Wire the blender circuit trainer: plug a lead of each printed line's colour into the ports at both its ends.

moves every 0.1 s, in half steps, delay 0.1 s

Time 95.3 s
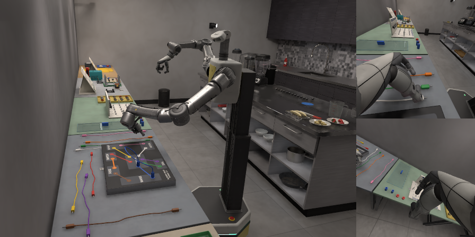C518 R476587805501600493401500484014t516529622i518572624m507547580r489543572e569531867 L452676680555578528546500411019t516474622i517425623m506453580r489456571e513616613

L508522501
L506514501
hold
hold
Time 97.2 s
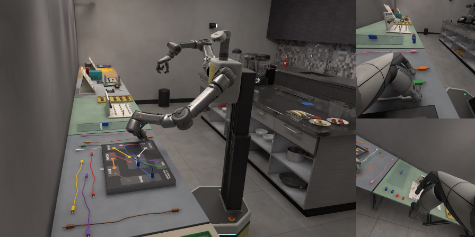C518 R477587805501600493401500484014t516529622i518572624m507547580r489543572e569531867 L458686683555579528546500411019t516474622i517425623m506453580r489456571e517621613

hold
L503502496
hold
hold
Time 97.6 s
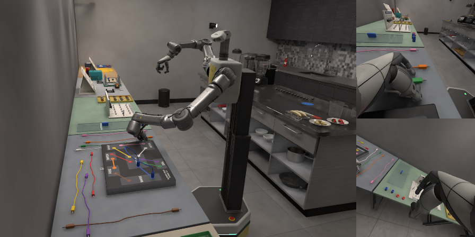C518 R477587805501600493401500484014t516529622i518572624m507547580r489543572e569531867 L459688684555579528546500411018t516473622i517425623m506453580r489456571e517622614

L502502498t500499500i500501500
L500504498t501496500i501504500
hold
L502504498i500504501
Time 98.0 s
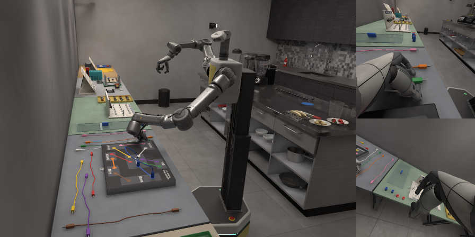C518 R477587805501600493401500484014t516529622i518572624m507547580r489543572e569531867 L459688684555579528546500411016t516472621i518427623m506453580r489456571e517622614

Lt501496501i500504501
Li500504501
L502504498t500496501i500505500
Lt500496500i500505500
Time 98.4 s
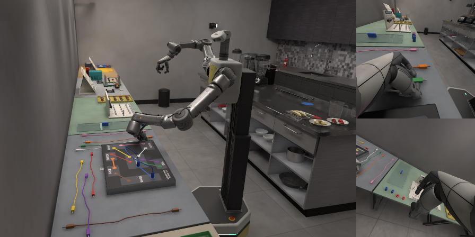C518 R477588805501600493401500484014t516529622i518572624m507547580r489543572e569531867 L459688684555579528546500411009t517468622i518432624m507453580r489456571e517622614

Lt500496500i500505500
Lt501496500i501505500
Li501505500
Lt500496500i500505500
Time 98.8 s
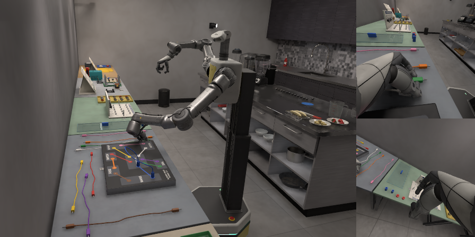C518 R477587805501600493401500484014t516529622i518572624m507547580r489543572e569531867 L459688683555579528546500411003t517464622i519437624m507453580r489456571e517622614

Lt500501501i499500500
Lt501488496i502511494m500500499r500500499
Lt503476490i505522486m500500497r500500497
L505492497t504467484i507529478m500500496
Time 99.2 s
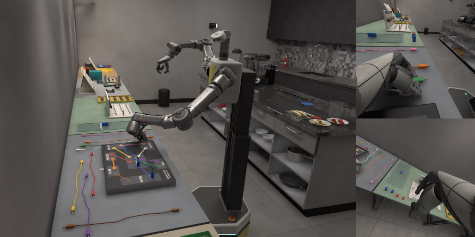C518 R477587805501600493401500484014t516529622i518572624m507547580r489543572e569531867 L459688683555579528546500411001t517463621i519439623m507453579r489456571e517622614

L504468491t503469484i506528479r500500497
L503436482499500504500t503470485i506527481m500500497r500500497
L505408474496500509500t503475489i505524485m500500497r500500497e508454445
L507388463493500519500t502480492i504519489m500500497r500500497e519440426
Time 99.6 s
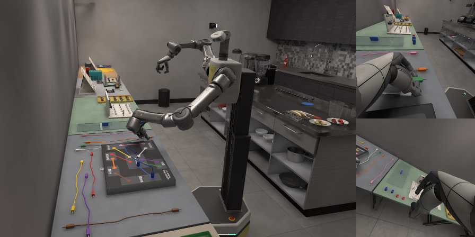C518 R476588805501600493401500484014t516529622i518572624m507547580r489543572e569531867 L459680681553580528546500411000t518462621i520439623m507453575r489456566e518620610

L509378453488498532500t502480492m500500497r500499497e534432415
L513380441484496542500t502477490i504521487m500500497r500499497e551428408
L515388428483494550500t503474488i506524484m500500497r500499497
L514408409480494553500t503471485i506527481m500500497
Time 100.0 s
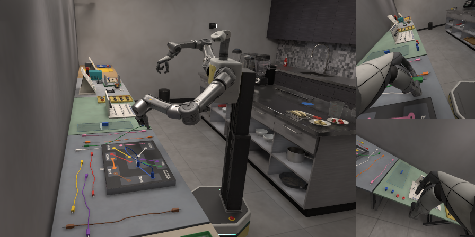C518 R477587805501600493401500484014t516529622i518572624m507547580r489543572e569531867 L460653668525595518548504412000t518462622i520439623m507453571r489455562e530602587

L515434393478492557500t504468483i507529478m500499497r500499498
L515454385475490559500t504468483i507529478
L515464383475490560500t504468483m500499499r500498499
L515468383475490560500t504468483
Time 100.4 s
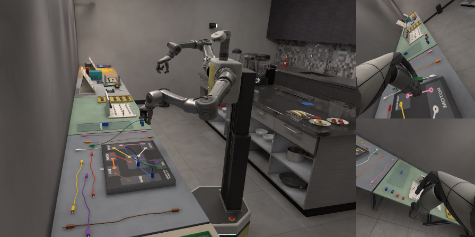C518 R477587805501600493401500484014t516529622i518572624m507547580r489543572e569531867 L460642647488599503551509414000t518462622i519439623m507452568r489454560e546592574

L515470385473488560500t504468483m500499500
L513468384473488558500t504468483
L513470384474488556500t504468483
L512472378474486554500t504468483e613548504
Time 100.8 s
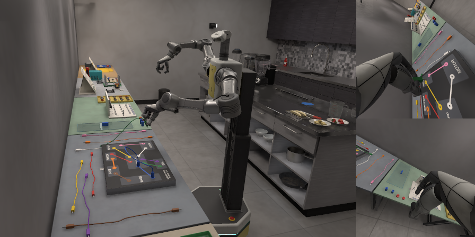C518 R477587805501600493401500484014t516529622i518572624m507547580r489543572e569531867 L462634623449584483552515416001t518462622i519439623m507451568r489453560e572586566

L511472374475486550500t504468483e609570516
L508496375478486541500t504468483e587574524
L508542386485490528500t504468483e562574527
L506586410491492515500t504468483
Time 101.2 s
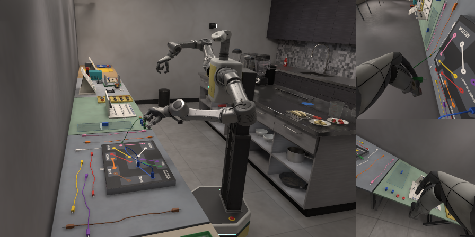C518 R477587805501600493401500484014t516529622i518572624m507547580r489543572e568531867 L463632595426559467553520418001t518462622i519439623m507451568r489453560e596598569

L503616440t504468483
L502626468498498502500t504468483
L505622485t503472486i506526483m500500499
L505600493t502478490i504521487r500500499
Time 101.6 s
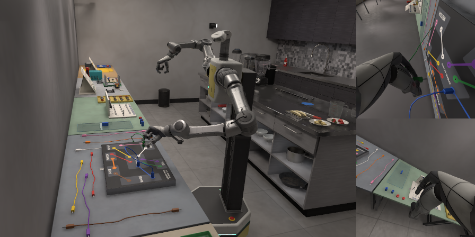C518 R476587805501600493401500484014t516529622i518572624m507547580r489543572e568531867 L463654587425556465554520418001t518462622i519439623m507451568r489453560e598610574

L504566499t501483493i503516491m500500498
L502538500t501482492i503517490m500500499
L502522498t501485494i502514493
L502514500t501486494m500500501
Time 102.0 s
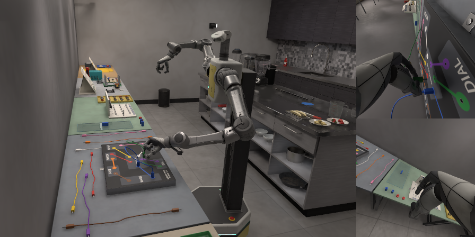C518 R477587805501600493401500484014t516529622i518572624m507547580r489543572e568531867 L463667586425556464554520418001t518462622i521439623m507451566r489453559e597620579

Lt501485494r500500501
Lt501485494
Lt501485494
Lt501485494
Lt501485494
Lt501485494
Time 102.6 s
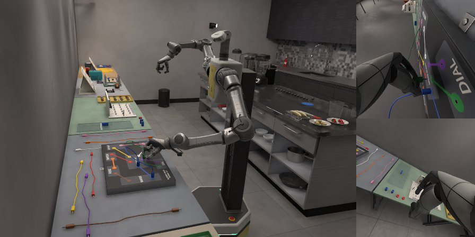C518 R477587805501600493401500484014t516529622i518572624m507547580r489543572e568531867 L463669586426556464554520418001t518462622i520439623m507451567r489453560e597621580

Lt501485494
Lt501485494
Lt501485494
Lt501485494
Lt501485494
Lt501485494
L502504500498500498500t501485494
L502508500496500497500t501485494
L502510500496500497500t501485494
L502510500t501485494
L502508500t501485494
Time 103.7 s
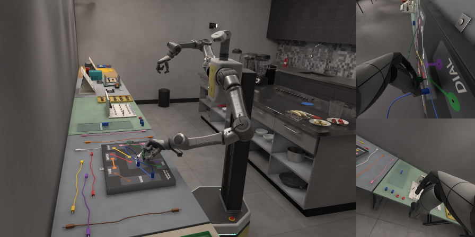C518 R477587805501600493401500484014t516529622i518572624m507547580r489543572e568531867 L463670586427557463555517418001t518462622i520439623m507451567r489453560e596621580

L502506500t501485494
L502504500t501485494
L502504500t501485494
L502504500t501485494
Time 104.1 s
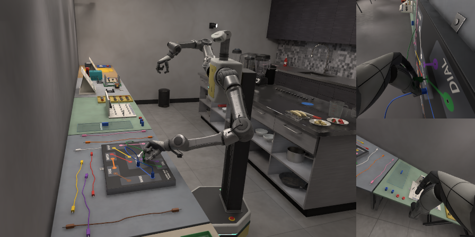C518 R477587805501600493401500484014t516529622i518572624m507547580r489543572e568531867 L463672586427557463555517418001t518462622i520439623m507451567r489453560e596622580

L502504500t501485494
Lt501485494
L502502500t501484493i502515492
Lt502480491i503518489
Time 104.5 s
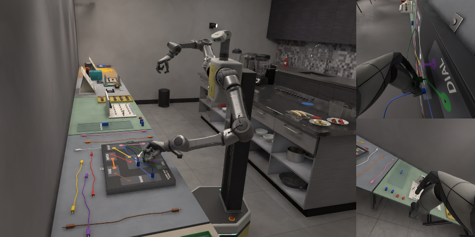C518 R477587805501600493401500484014t516529622i518572624m507547580r489543572e568531867 L463673586427557463555517418001t518462622i520439623m507451567r489453560e596623581

Lt502477489i504521487
Lt503474487i506524484
Lt503471485i505527481
Lt504468483i506529479
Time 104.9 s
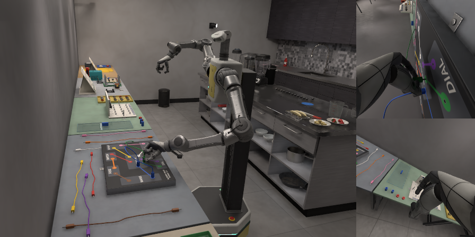C518 R477587805501600493401500484014t516529622i518572624m507547580r489543572e568531867 L463673586427557463555517418001t518462621i520439623m507451567r489453560e596623581

L500508498t504468483
L498518498t504468483
L499522496t504468483
L501524496t504468483
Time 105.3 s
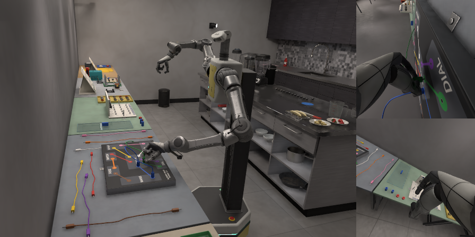C518 R477587805501600493401500484014t516529622i518572624m507547580r489543572e568531867 L463675586426557463554517418001t518462621i519439623m507451567r489453560e595624581

L501526494t504468483
L501524494t504469484i507530478
L501526494t504469484
Lt504469484
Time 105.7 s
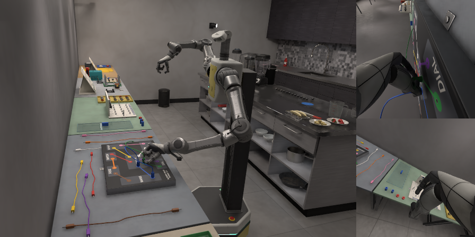C518 R477587806501600493401500484014t516529622i518572624m507547580r489543572e568532867 L463676586426556463554517418001t518462621i519439623m507451567r489453560e595624582

Lt504469484
Lt504469484
L501522494t504469484
L501512496t504469484
L502502500t504469484
L502496500t504469484
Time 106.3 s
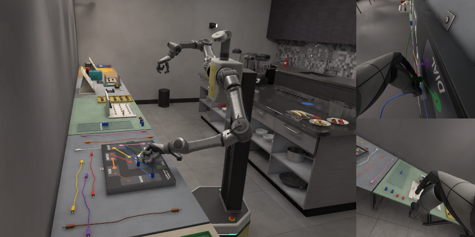C518 R477588805501600493401500484014t516529622i518572624m507547580r489543572e568532867 L463676586427557463554516418001t518462621i519439623m507451567r489453560e595624581

L502492502t504469484
L502494502t504469484
L502498502t504469484
L502500502t504468483
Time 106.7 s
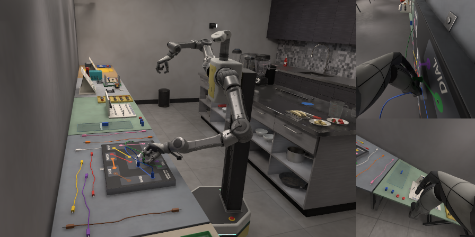C518 R476587805501600493401500484014t516529622i518572624m507547580r489543572e568532867 L463676586427558463555517418001t518462621i519439623m507451567r489453560e595624581

Lt504468483
Lt504468483
Lt504468483
R502500500t500499500i500501500 Lt503474487i505525483
R498504489498500500500 Lt501490496i502510495
R492512474 Lt500501500i499500500
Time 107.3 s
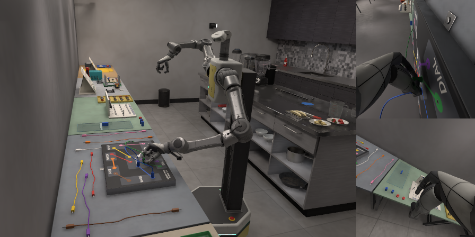C518 R477587805501600493401500484015t516529622i518573624m507547580r489543572e568531867 L463676586427557463555517418001t518462621i519439623m507451567r489453560e595624582

R485522457496500499500 Li500499500
R480530440492500499500 Li500499500
R475536424490500498500 L502502498t500500499i500499500
R471542413490500500500 L504500501t500502500i500497500
